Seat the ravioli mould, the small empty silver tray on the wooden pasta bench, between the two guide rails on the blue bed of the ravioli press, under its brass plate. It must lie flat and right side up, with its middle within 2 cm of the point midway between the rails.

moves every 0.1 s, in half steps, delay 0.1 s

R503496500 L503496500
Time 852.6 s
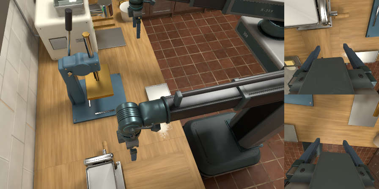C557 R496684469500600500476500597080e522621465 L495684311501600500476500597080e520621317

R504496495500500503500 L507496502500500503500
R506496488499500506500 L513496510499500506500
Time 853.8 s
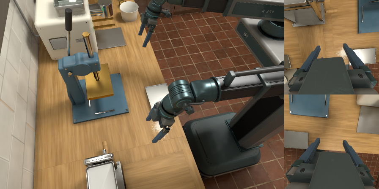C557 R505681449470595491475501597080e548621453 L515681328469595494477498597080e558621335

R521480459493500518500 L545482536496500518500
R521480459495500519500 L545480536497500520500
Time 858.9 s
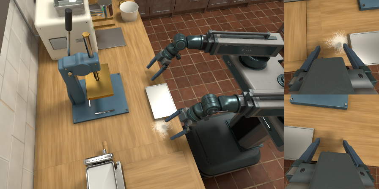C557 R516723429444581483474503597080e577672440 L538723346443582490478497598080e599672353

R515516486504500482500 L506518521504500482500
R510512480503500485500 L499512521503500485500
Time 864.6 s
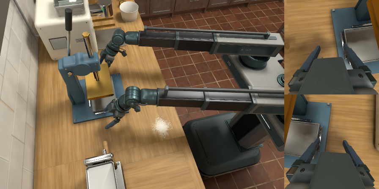C557 R444724432450583477471509595080e501672446 L461725359446584499484491598080e521672359

R516482531496498511500 L527482479498500511500
R531478527495500514500 L542478489498500514500
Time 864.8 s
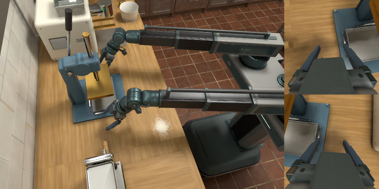C557 R444724434448582476470509595080e503672448 L463724356444583499484490598080e524672357

R553474527497500515500 L562474498497500515500
R570474530497500515500 L576474505495500516500
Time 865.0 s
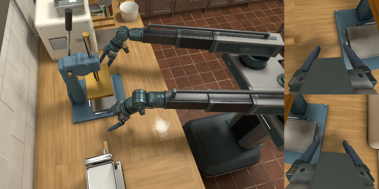C557 R447722437444579474470510595080e508672452 L467722355440580498484490598080e531672356

R582476528497500512500 L585476513497500512500
R588482526497500510500 L591482517497500510500
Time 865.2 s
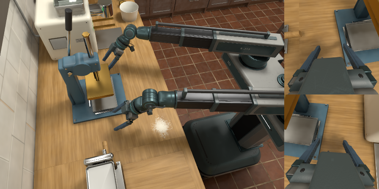C557 R455719441440575473469509595080e518672455 L475720356435576497485491598080e542672357

R587488522499500506500 L587488519499500506500
R580492519 L580494519
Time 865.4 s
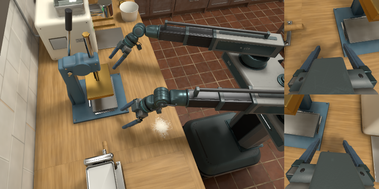C557 R464718444437573472469509595080e529672458 L485718358432573496485492599080e553672359

R568496516 L568496516
R552498513500500500500 L552498513
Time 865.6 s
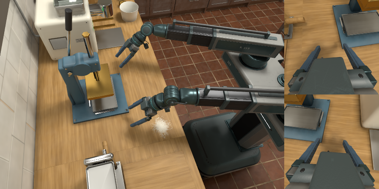C557 R473717446436572472469509595080e539672459 L494717360431573496485491599080e563672361

R532498509 L532498506500500500500
R517498502 L517498502
